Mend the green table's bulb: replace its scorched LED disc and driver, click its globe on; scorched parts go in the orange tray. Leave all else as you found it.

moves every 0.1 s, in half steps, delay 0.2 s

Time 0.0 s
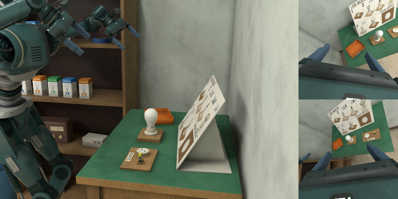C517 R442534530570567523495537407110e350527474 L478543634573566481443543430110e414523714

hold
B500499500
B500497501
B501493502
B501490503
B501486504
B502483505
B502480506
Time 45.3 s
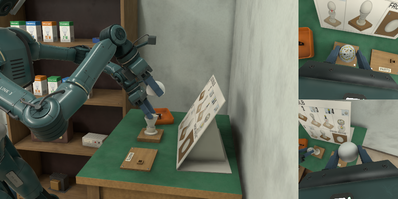C517 R507565479558579520532500405056e440564418 L504615564558581488480500402057e417556620

R501508518500498500500 L500484502
R498518541500494500500 L501464508500498500500
R496528565500492500500 L501442522
R497536585500490500500 L504446552500494500500
R496540596502488500500 L507472584500490500500e473478532
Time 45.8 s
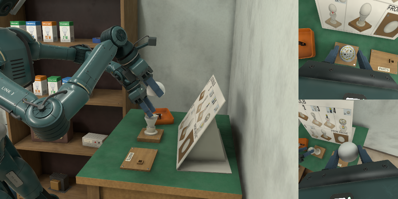C517 R507567483557579521534500406056e441565420 L504612565558581489481500402057e417554620

R495542600502488500500 L508494604500486500500
R495542602500486500500 L509500610500486500500
R495542602500486500500 L508500606500486498500
R497542602500488500500 L507500598500488498500
R495544602502488498500 L506500580500490500500
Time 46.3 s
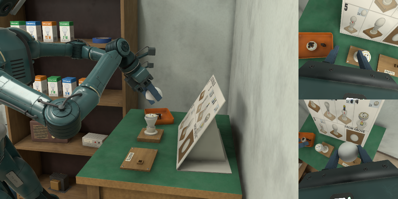C517 R506578509555579527544500410056e446570435 L505604587559581495491500400057e409550628

R495542602502488498500 L504502554500494500500
R495544600500488500500 L503502530500496500500
R497542602500486500500e498510577
R495542602500486500500
R495542600502488500500
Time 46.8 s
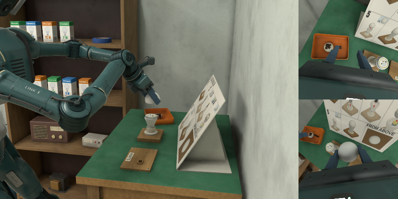C517 R505590536551579533554500416056e448573454 L507605605559580499498500400057e404550632

R496540592502490500500
R497540575502490498500
R498542553500492498500
R501548530500496500500
R502546514
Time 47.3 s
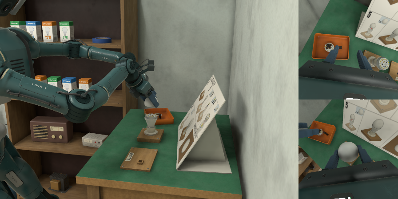C517 R503601561548579538563500422056e445573474 L507605606559581499499500400057e404550632

R501538504
R500526498
hold
hold
R500500500
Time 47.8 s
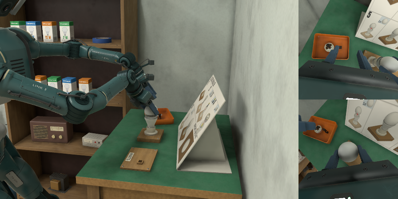C517 R503612565547579539564500423056e443576477 L507605605559581499499500400057e404550632

hold
R500504500
R500510500
R498516500
R498520500
R500522500
R502520500
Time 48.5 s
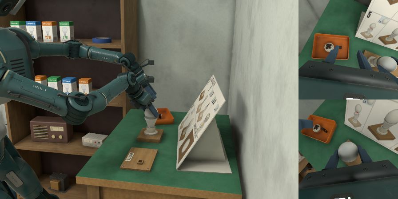C517 R503614565547579539564500423056e443577477 L507605605559581499499500400057e404550632

R500524500 L500500500
R502532500
R500536498 L502502502500500500500
R500534498
hold
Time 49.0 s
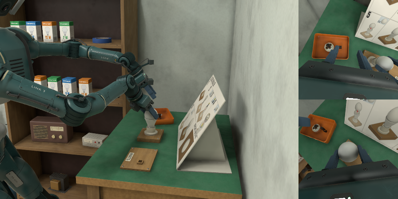C517 R503616565548578540564500423056e442578477 L506604605559580499499500400057e404550632

hold
hold
R500522498
R500514498
R500506500
R500500500
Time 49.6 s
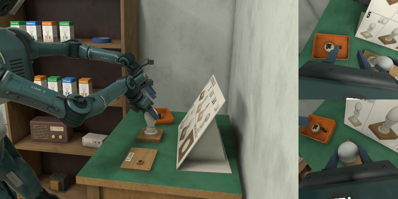C517 R503616565549577540564500423056e442579477 L506604605560580499499500400057e404550632

R500498500
hold
hold
hold
R500498500500498502516
hold
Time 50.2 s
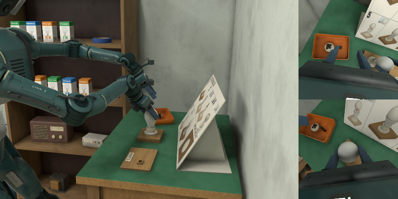C517 R503616565548579539564499423056e442578478 L507604606559580499499500400057e404550632

R500498500
hold
R500500498
R495494495
R489484492
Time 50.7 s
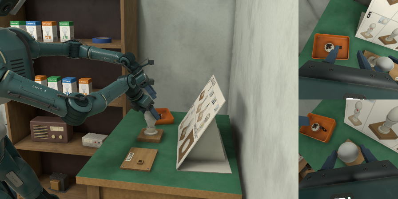C517 R503616565547579539564500424072e442578478 L507604606559580499499500400057e404550632

R481468485
R475454480
R472438476
R470426476500500500518e511490476
R472428478
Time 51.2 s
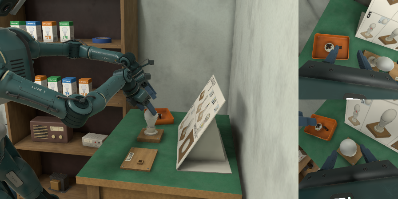C517 R499608561547579539564500424072e444578473 L507604605559580499499500400057e404550632

R477440481
R484458488
R491474491
hold
hold
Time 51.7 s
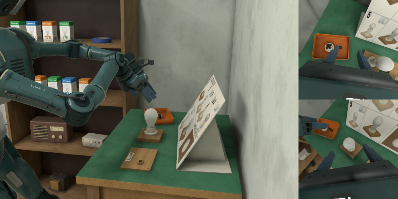C517 R493592557547579540564500424090e446574468 L507604605559580499499500400057e404550632

hold
hold
hold
hold
hold
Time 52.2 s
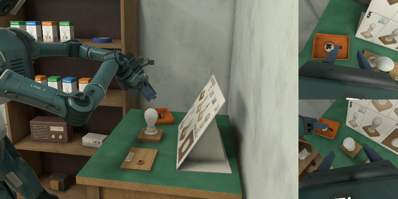C517 R493591556547579539564500423090e446574467 L507604606559580499499500400057e404550632

hold
hold
hold
hold
hold
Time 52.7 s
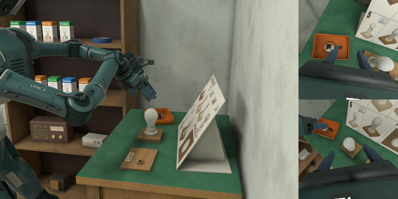C517 R493591556547579539564500423090e446574467 L507604606559580499499500400057e404550632

done
